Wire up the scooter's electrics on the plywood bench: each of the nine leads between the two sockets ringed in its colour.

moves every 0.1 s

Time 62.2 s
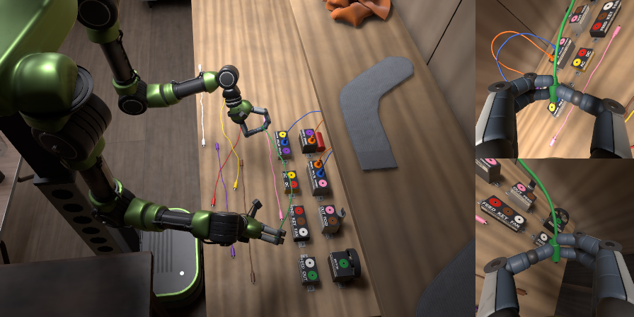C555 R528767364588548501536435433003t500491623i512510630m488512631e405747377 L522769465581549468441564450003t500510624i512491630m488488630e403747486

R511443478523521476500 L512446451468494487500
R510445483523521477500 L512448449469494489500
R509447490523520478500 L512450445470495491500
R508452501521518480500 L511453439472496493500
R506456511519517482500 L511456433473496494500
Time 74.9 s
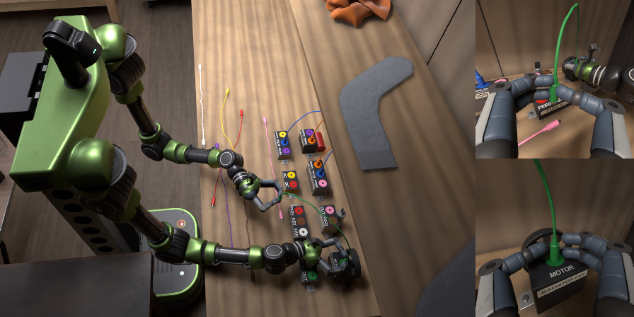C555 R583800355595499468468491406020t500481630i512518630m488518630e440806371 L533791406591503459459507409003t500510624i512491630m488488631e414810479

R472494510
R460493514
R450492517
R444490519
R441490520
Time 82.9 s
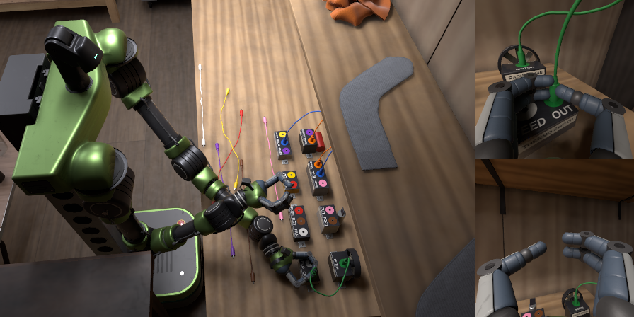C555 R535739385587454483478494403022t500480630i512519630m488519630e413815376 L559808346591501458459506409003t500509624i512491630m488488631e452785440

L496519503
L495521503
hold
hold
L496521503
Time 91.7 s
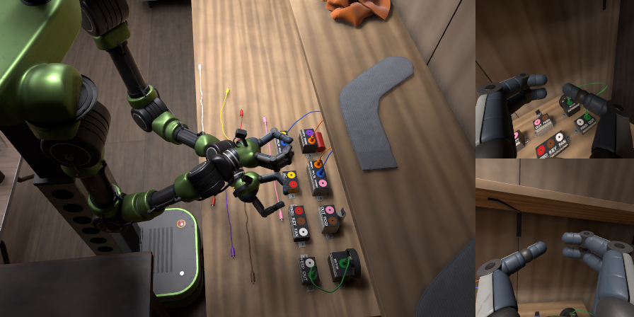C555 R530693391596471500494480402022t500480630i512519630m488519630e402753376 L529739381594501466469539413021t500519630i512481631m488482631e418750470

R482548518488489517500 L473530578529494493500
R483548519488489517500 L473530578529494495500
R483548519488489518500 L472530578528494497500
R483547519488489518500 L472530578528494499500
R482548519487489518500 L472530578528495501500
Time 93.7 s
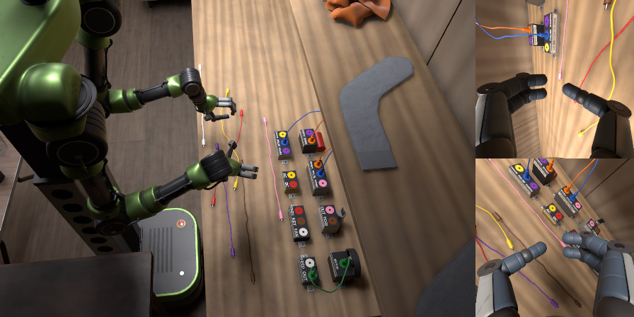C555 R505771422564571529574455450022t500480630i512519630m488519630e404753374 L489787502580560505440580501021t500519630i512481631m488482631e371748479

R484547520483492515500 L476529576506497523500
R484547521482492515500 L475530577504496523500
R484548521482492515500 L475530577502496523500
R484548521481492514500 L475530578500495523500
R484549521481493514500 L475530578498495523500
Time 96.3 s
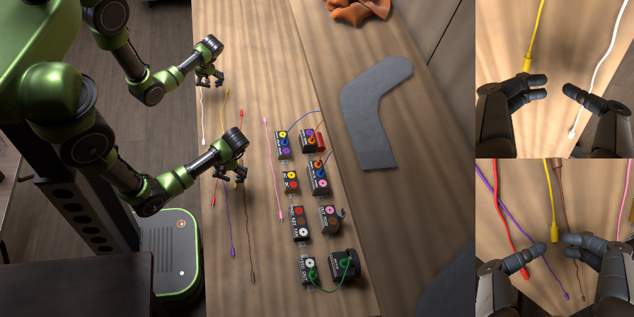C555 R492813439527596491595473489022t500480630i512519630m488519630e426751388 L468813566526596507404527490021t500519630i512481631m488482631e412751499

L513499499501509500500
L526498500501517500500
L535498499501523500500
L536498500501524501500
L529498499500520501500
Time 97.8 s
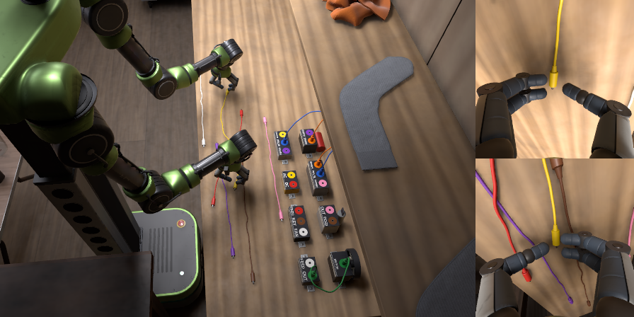C555 R493816439514599492598484485015t500484628i512516630m488516630e431750390 L483817564516599502404515522021t500519630i512481631m488482631e424748505

R504516500503504513500t500501500i500499500m500499500 L505518494503500514500
R502514500502503512500t500498502i500501501m500501501 L503516496502500510500
R501511499 L500513497501500507500
R500508499501501505500 L499510498
R499505499
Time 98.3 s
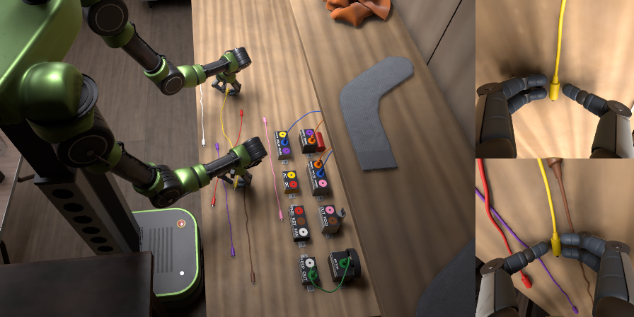C555 R493821439502600494598497481017t500483629i512516630m488516630e438747394 L484822564504600505402502522020t500519629i512481631m488482631e431745508

hold
Lt500501501
Lt500497501i500504500m500504500
Li500505500m500505500
R500500500 Lt500496501i500505500m500505500
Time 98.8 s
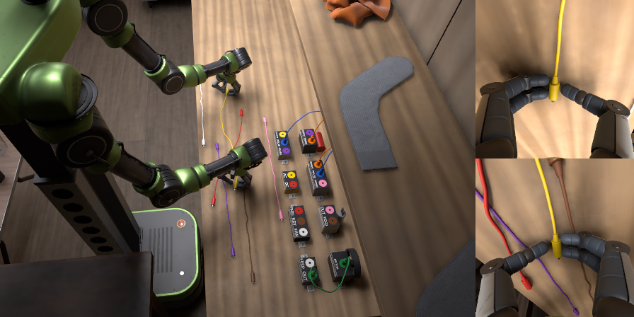C555 R493821439501600495598498481017t500483629i512517631m488517630e439747394 L484822564503600505402502522014t500516628i512485631m488485631e432745508

Lt500497501i500505500m500505500
Lt500497501i500505500m500505500
Lt500502501i500505500m500500499
Lt500499500i500501499m500502498
Lt500494497i500504497m500506496
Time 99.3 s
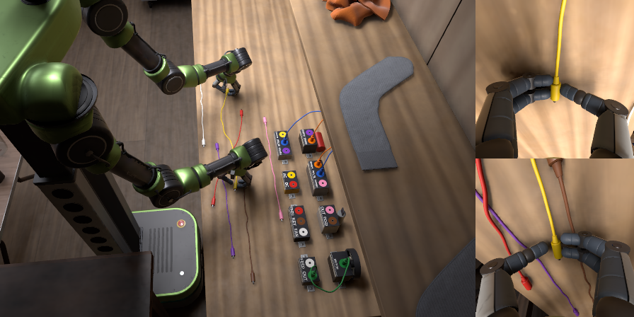C555 R493821439501600495598498481017t500483629i512517631m488517630e439747394 L484823563503600505402502522009t500515628i512489630m488488630e432745508

Lt500489494i500507495m500509495
Lt500488493i500508495m500510495
R499500499 Li500508496
R499501499 Lt500490495
R499503499 Lt500491495
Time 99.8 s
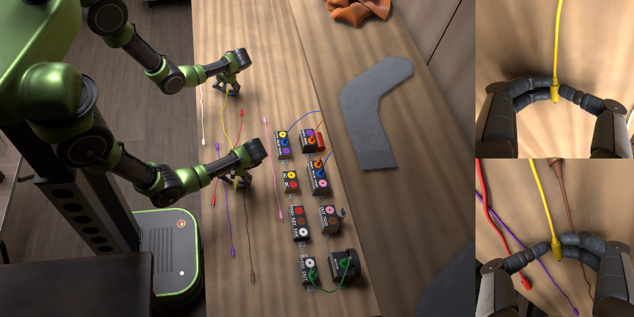C555 R493822439501600495598498481017t500483629i512517631m488517630e439747394 L484823563503600505402502522006t500512626i512489629m488489630e431745508

R499505499
R499505499
R499505499
Rt500499501 L499501499
Rt500503501i500496500m500496500
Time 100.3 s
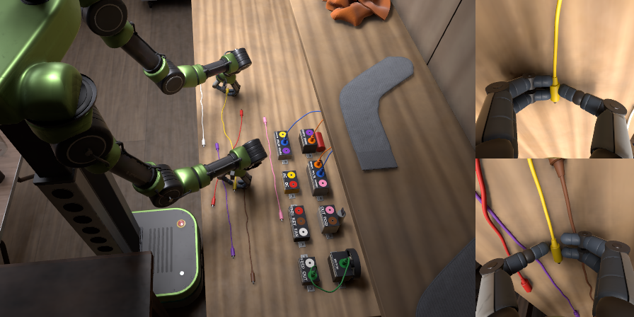C555 R493822440501600495598498481016t500484628i512517631m488517630e439747394 L484823563504600505402502522006t500512626i512489629m488489630e432745508

Ri500495500m500495500
hold
Rt500498502i500495500m500500499
Ri500495501m500501500
hold
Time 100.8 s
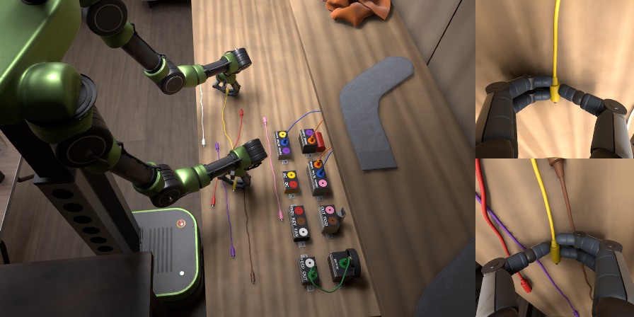C555 R493822440501600495598498481010t500485628i512510631m488515631e439747394 L484823563503600505402502522006t500513626i512489629m488489630e432745508

Ri500501500
Rt500504499i500498498m500496498
Rt500509495i500494496m500492496
Rt500512493i500491494m500490494
Ri500491495m500490495
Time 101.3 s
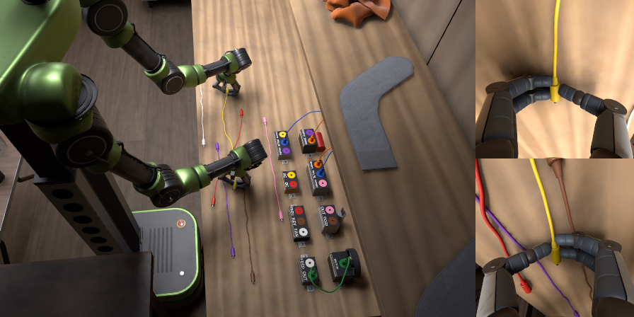C555 R493823440501600495598498481006t500488626i512508629m488513629e439747394 L484823563503600505402502522006t500513626i512489629m488489630e432745508

hold
Rt500509495m500491496
hold
hold
hold
R498499499499500499500t500516489i500487492m500486492 L499499499500500499500t500484490i500513493m500515492
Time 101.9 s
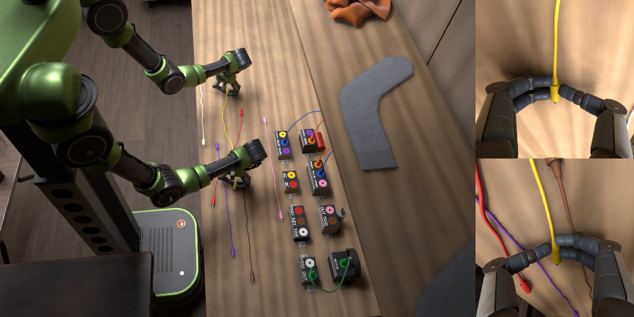C555 R493823440501600495598498481006t500488626i512508629m488513629e439747394 L484823563503600505402502522006t500513626i512489629m488489630e431745508

R498497500499500497500t500522482i500481487m500480487 L498496498500500497500t500478483i500519488m500520487
R497492500499500494500 L497491498499500494500t500478482i500519487
R497486501499500492500t500519486i500483490m500482489 L496485497498500491500t500478481i500520487m500521486
R499480498503500491500t500514491i500488494m500484492 L498480495496499487500t500479482
R503477496509500491500i500489494m500485492 L501477492493497484500t500479483
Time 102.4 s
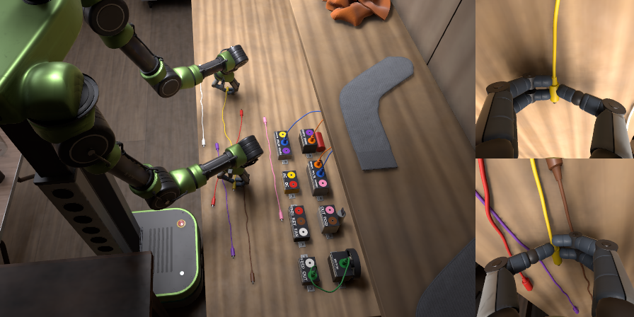C555 R493820440509599494598490481001t500491625i512505628m488512629e435748392 L484820563511599503403511521004t500510625i512489629m488489630e426747506

R509475490518501492500t500514491 L507475488489493481500
R515475486527502493500 L513474484485490478500
R520474483533503492500 L518473481483489476500
R521474481536504489500 L520473479481489475500
R522473481537504486500t500517488i500486491m500482490 L521472478480489475500
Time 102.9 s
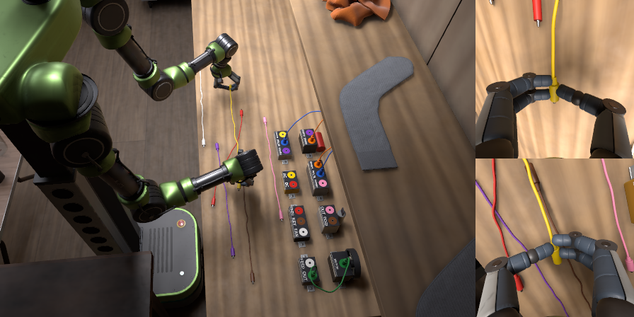C555 R499810436520594527596487475001t500490625i512505628m488512630e426751382 L490810557540591488409540505004t500510625i512489629m488489630e420749504

R521473481536506483500t500519485i500484489m500480488 L520472477479489475500
R522473483535508481500 L521472475478488476500
R522473485534510481500t500516489i500487492m500483490 L522472472477486476500
R523473488533513481500 L524472468474485477500
R523473491531515481500t500515490i500488493m500484491 L525472466472484479500
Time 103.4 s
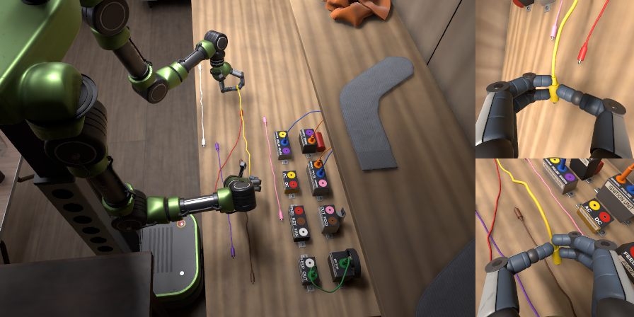C555 R508799431544565562589481457001t500490626i512504629m488512630e414753376 L499799546569568474428564475004t500510625i512489629m488489630e415750502

R523473493529518481500t500517487i500486490m500482489 L525471464469484480500
R523473494528521482500t500520484i500484488m500480487 L525471463468484482500
R522473497525523483500t500522482i500482487m500478486 L524471461467485483500
R521473502522525483500 L525473457467486484500
R519474509518526484500m500478485 L524474452468487485500
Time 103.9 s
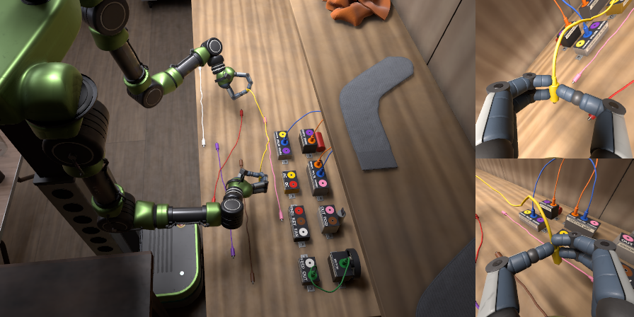C555 R518788430573528563568483429000t500491626i512504629m488512630e405753375 L510788532588536469452559435004t500510625i512489629m488489630e411752497

R518475515516526485500 L524475447468488486500
R517476520513526488500 L524476444468489488500
R516477522511525491500 L523477442468490491500
R514478523509524494500 L522478444468491494500
R513479523508523497500 L520479448469492496500
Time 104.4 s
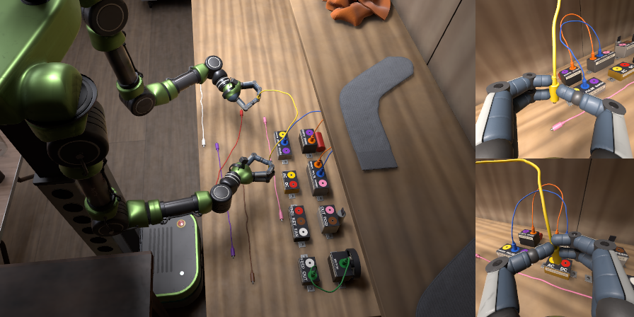C555 R526778436593505537537489408000t500491626i512504629m488512630e402752373 L520778511596511474472531409004t500510625i512489629m488489630e404753489

R510483519506518499500 L516483458474493498500
R507487514504513500500t500521483i500483488m500479486 L511488469481495499500
R503492508502508500500t500518486i500486490m500481488 L506492482488497499500
Rt500515489i500488492m500483490 L502496490
hold
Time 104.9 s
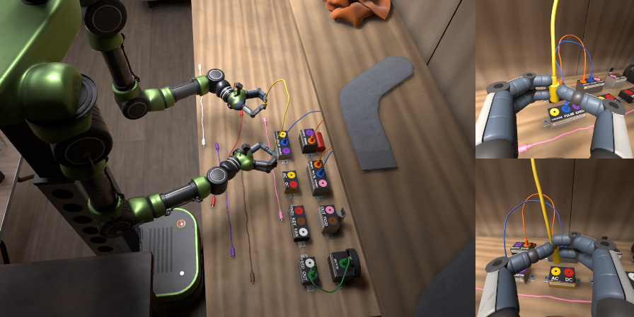C555 R530773441598503520520493402000t500491626i512504629m488512630e404753372 L524773500598503478478508403004t500510625i512489629m488489630e400753486

hold
hold
hold
hold
hold
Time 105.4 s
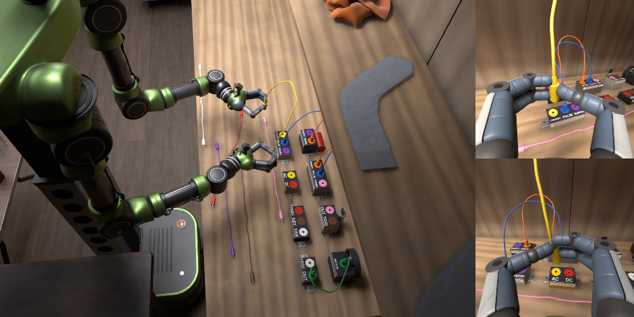C555 R530773442598503519520493402000t500490626i512504629m488512630e404753372 L524773499598503479478507403004t500510625i512489629m488489630e400753486

hold
L499499500
hold
hold
hold
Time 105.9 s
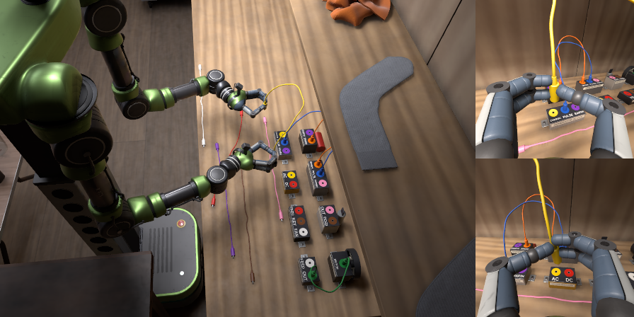C555 R530773442598503519520493402000t500490626i512504629m488512630e404753372 L524773499598503479478507403004t500510625i512489629m488489630e400753486

R497502499500497500500 L497501503504501500500
R495505498499494500500 L493504506508502500500
R490510497498487501500 L487508514516503501500
R485515497496482502500 L481513520523505501500
R481519496493477504500 L476517526529507502500
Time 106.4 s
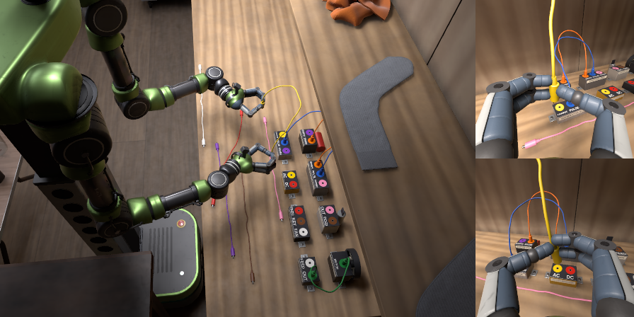C555 R528775441595504530530492405000t500490626i512504629m488512630e403753372 L522775503597506476476520405004t500510625i512489629m488489630e400753486

R478522496490474506500 L473520530533509503500
R477524496487472509500t500517488i500487491 L471521533535510505500
R477525496485472510500t500519486i500485490m500481488 L470521535536511506500
R477526496482474512500t500521483i500483488m500479486 L469522535536512508500
R476526496479475513500t500522481i500482487m500478485 L469522536535512509500
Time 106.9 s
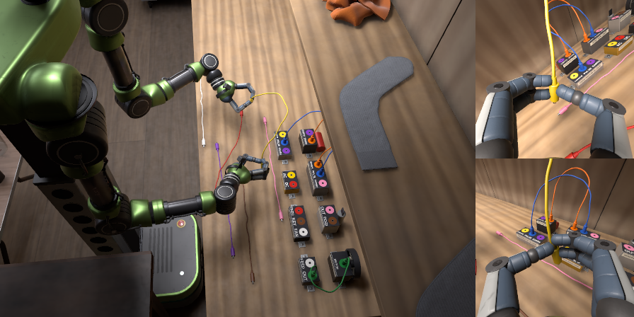C555 R519785441578520559562483424000t500491626i512504629m488512630e404753374 L511784515592523470462557427004t500510625i512489629m488489630e402753487

R476525496476477514500 L469522536534513511500
R475526496473479515500 L469522536534513512500
R476525497471482516500 L469521535533514514500
R476525498469484516500 L469521535532514515500
R476524499467487515500 L470521535530513517500
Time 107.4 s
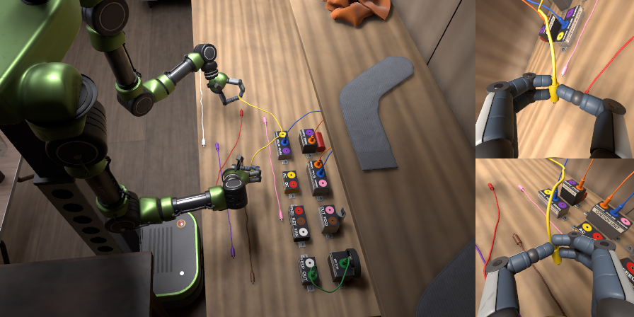C555 R509796441552556564584476452000t500491626i512504629m488512630e411753376 L499794529581551471442574467004t500510625i512489629m488489630e403753489

R477524499465489514500 L470521534528512518500
R477523500464492513500 L471521533526512519500
R477523500463495512500 L472521532525511520500
R477523501463498511500 L473520531523510521500
R478523501463500510500 L473520531522509521500
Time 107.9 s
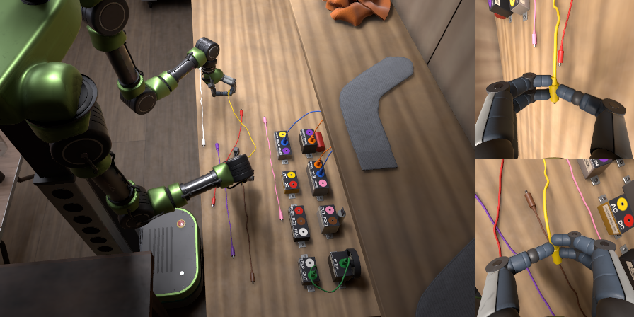C555 R500807440534588534593474474000t500491626i512504629m488512630e419752380 L487803542561577482422563502004t500510625i512489629m488489630e406753491

R479522501464501509500 L475519529519508521500
R482521501467502508500t500520484i500484489m500479487 L477517526517507520500
R486521501475502509500 L482513520513505516500
R492520500483501510500t500517487i500487491m500482489 L487508513509503512500
R497519499491501512500t500516489i500488492m500483490 L492504507
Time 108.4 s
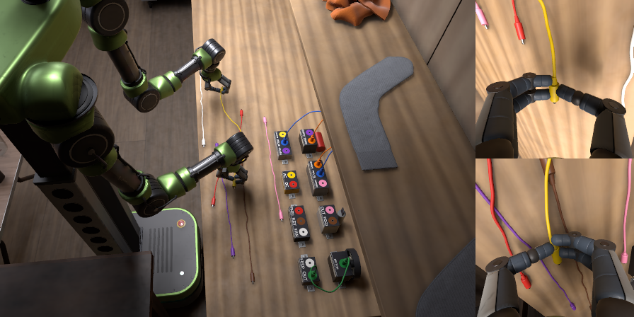C555 R493816440522597495596477482000t500490626i512504629m488512630e428750389 L479810553539592495411540521004t500510625i512489629m488489630e408752493

R501518498497501512500 L496501503
R502514498500501510500
R502510498502500508500 L499499499501500500500
R501506499 L499499499
hold
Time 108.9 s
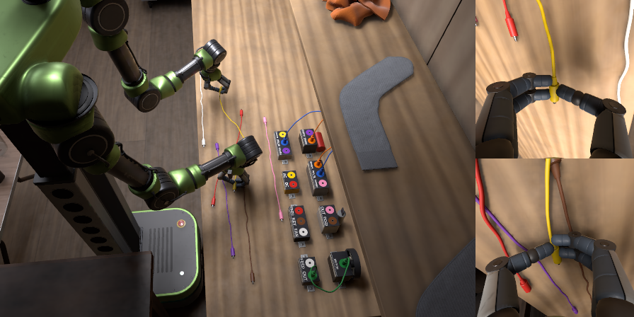C555 R494821439509599493598490482000t500490626i512504629m488512631e435748392 L478810554537593497410537522004t500510625i512489629m488489630e409752493

hold
hold
hold
hold
Rt500515489i500489492m500484490
Rt500507495i500497496m500491494
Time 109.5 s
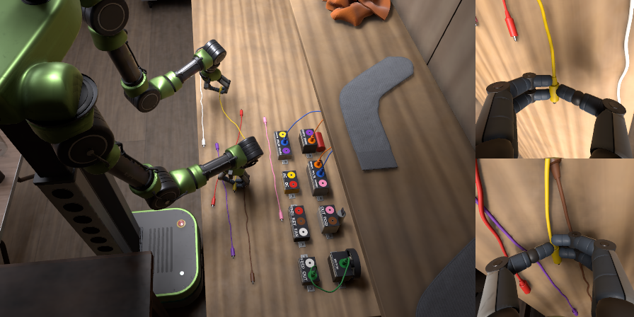C555 R494822440508599494598490482001t500490626i512504629m488512631e436748393 L478810554537593497410537522004t500510625i512489629m488489630e409752493

Rt500496501i500508500m500502498
Rt500490503i500514501m500507500
Rt500489504i500514502
Ri500509502m500506501
Rt500497501i500503501
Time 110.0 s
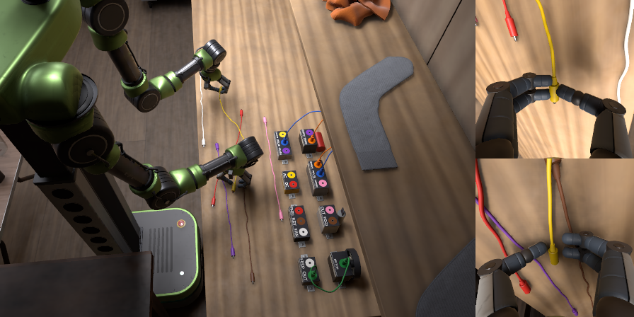C555 R494822440509599494598490482021t500480629i512519631m488518630e436748393 L478810554537593497410537522004t500510625i512489629m488489630e409752493

Rm500501500
R499497499499500498500
R498490499498500493500
R496485499498500489500
R495485498498500490500
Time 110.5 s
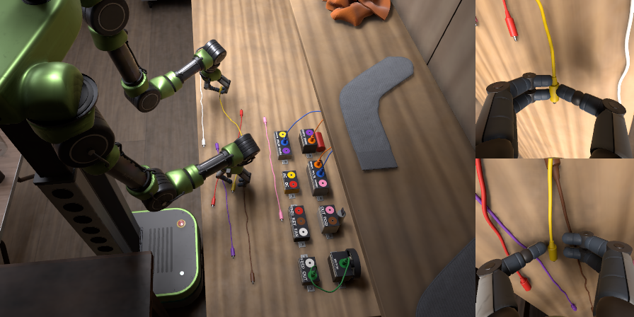C555 R493819440515598492597483482022t500480630i512519631m488519630e433749392 L478810554537593497410537522004t500510625i512489629m488489630e409752493

R495486497499500492500t500501500
R494486496499500493500
R494486495499500494500
R494487495499500495500
R495490496
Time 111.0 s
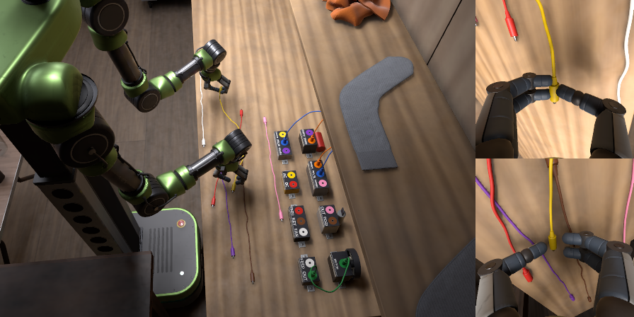C555 R492814438523597491595475483021t500481629i512518631m488519630e427751388 L478810554537593497410537522004t500510625i512489629m488489630e409752493

R496494497500500498500
hold
hold
hold
R501505498501500506500
R502512496502501512500
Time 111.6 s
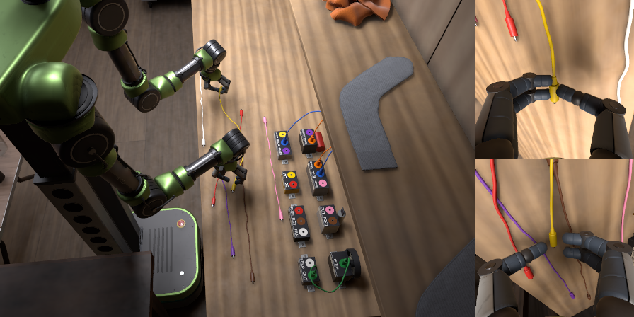C555 R491813438524597491595475483021t500481629i512518631m488519630e426751388 L478810554537593497410537522004t500510625i512489629m488489630e409752493

R503517495503502515500
R503519494503502515500
R502519496502502513500
R501518497502501511500
R500514498
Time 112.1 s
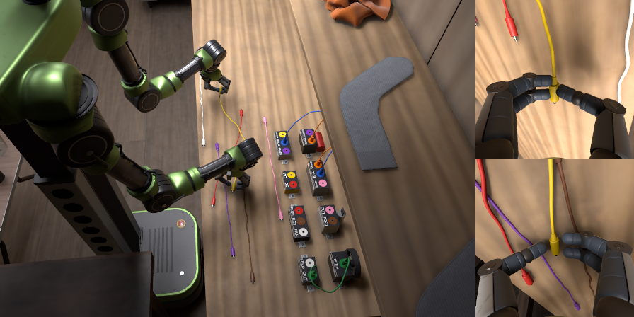C555 R492820437505600493598494480021t500481629i512518631m488519630e434749391 L478810554537593497410537522004t500510625i512489629m488489630e409752493

R499511498
hold
Rt500499501
Rt500503501i500496500m500496500
Ri500495500
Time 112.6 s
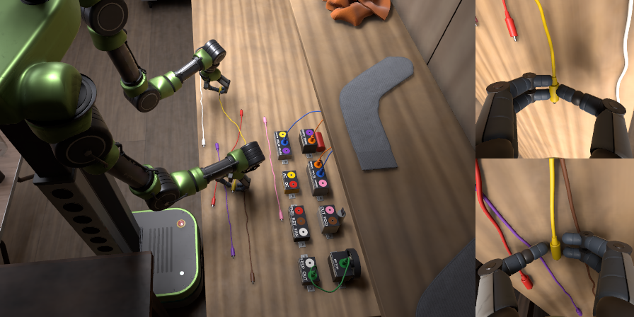C555 R492822437502600495598497480019t500482628i512518631m488518630e436748392 L477810554537593497410537522004t500510625i512489629m488489630e409752493

Ri500495500m500495501
Rt500503502i500495500m500495500
Rt500503502i500495500m500495500
Rt500498502i500495500m500499500
Rt500501500i500499499m500498499
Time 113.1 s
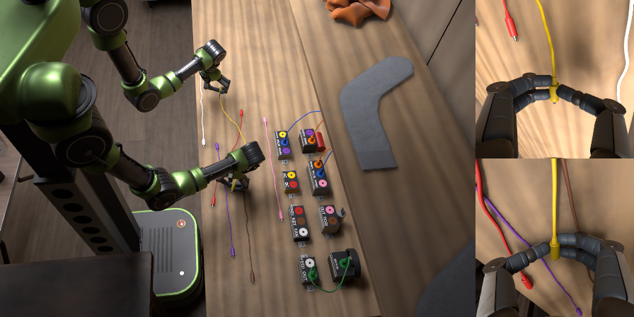C555 R492822437502600495598497480009t500486628i512512631m488513631e436748392 L478810554537593497410537522004t500510625i512489629m488489630e409752494

Rt500506497i500495497m500494497 L500499499
Rt500511494i500493495m500490494
Rt500511493i500491495m500490494
hold
Rt500510495m500490495
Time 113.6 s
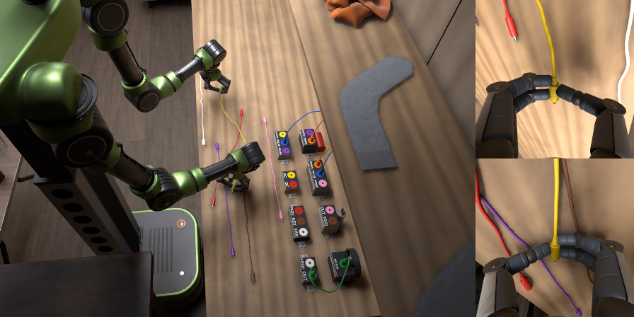C555 R492823437502600494598497480006t500488626i512511629m488512630e436748392 L478810554537593497410537522004t500510625i512489629m488489630e409752494

hold
hold
R498500499499500499500t500516489i500486492m500485491
R498497499499500498500t500522482i500480488m500479487
R497492500498500495500t500522481i500480487m500479486
R497486501499499492500
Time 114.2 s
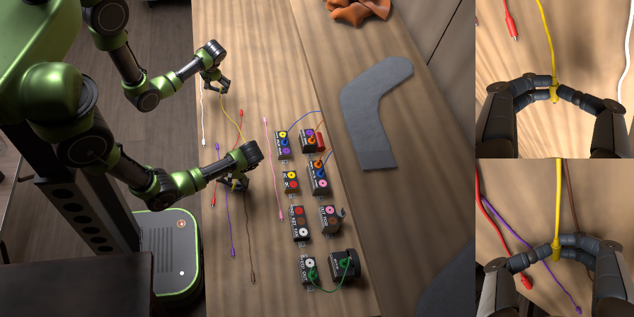C555 R492822437505600493598494480004t500490624i512510629m488512630e435748391 L478810554537593497410537522004t500510625i512489629m488489630e409752493

R499480499503500490500t500521484 L502496497497499497500
R503477497509500490500t500520485 L505493495494497494500
R510476492518501492500 L511488492490495489500
R516475488527501493500 L516483489486493485500
R521474484533502492500t500509497i500490495m500485491 L521479486482492482500
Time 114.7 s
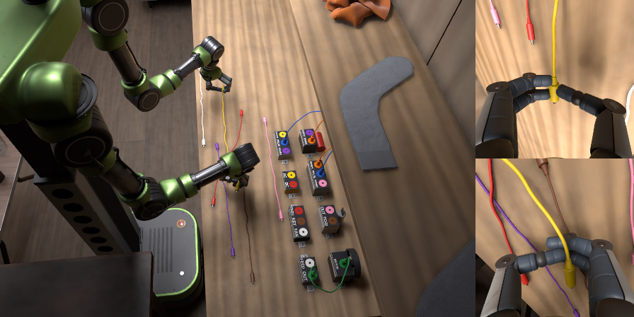C555 R495813435516598512596487477000t500506612i512496621m488497621e427751385 L482807551548587489414549513004t500510625i512489629m488489630e409752494

R523474483536503489500t500502506i500493499m500493499 L523477485480491480500
R523474482536504486500i500494501m500494501 L524477484479491479500
R522474483536505483500t500500507i500495500m500495500 L524477483479490478500
R522473485535507481500t500502504i500492496m500492496 L524477481477490479500
R523473488534509480500t500506500i500489493m500489493 L525476478475488480500
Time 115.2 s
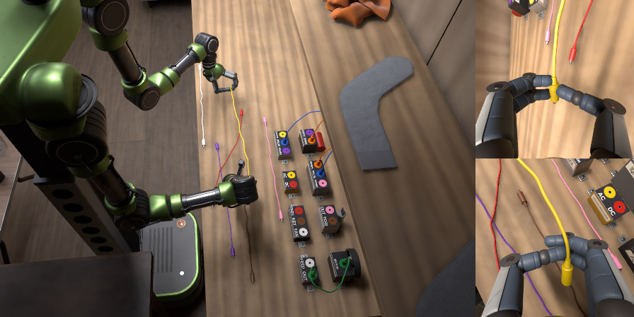C555 R505803430536576554592482464000t500508617i512495627m488496627e417753377 L492798544571565475430570485004t500510625i512489629m488489630e408752495

R524472490533512480500t500508497i500487490m500487490 L527476475473487481500
R525472492532515481500t500506498i500489492m500488492 L529475473470486483500
R525472493530519481500t500504500i500491494m500491494 L530475471468486484500
R525471495528521482500t500506498i500490492m500489492 L530475470466486486500
R523472500525523482500t500508495i500488490m500488490 L529476466466487487500
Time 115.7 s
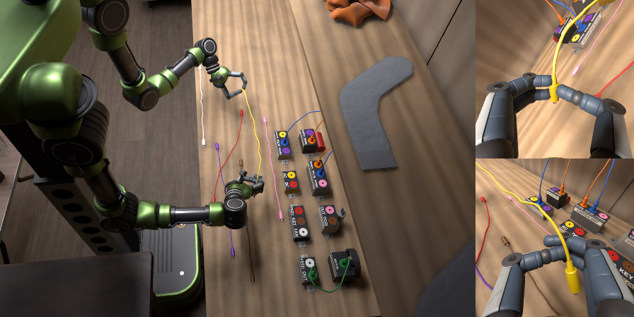C555 R515791428564538567576481438000t500509618i512494627m488494627e408753376 L504788533588537470453568444004t500510625i512489629m488489630e407752495

R522472505522525482500t500510493i500486488m500486488 L528476462466488488500
R519474512519526483500 L528477456467489489500
R518475518516526485500 L527479452468490490500
R516476523513525489500t500508495i500489491m500489491 L527480449469491492500
R515477525511525492500 L526481448469492495500
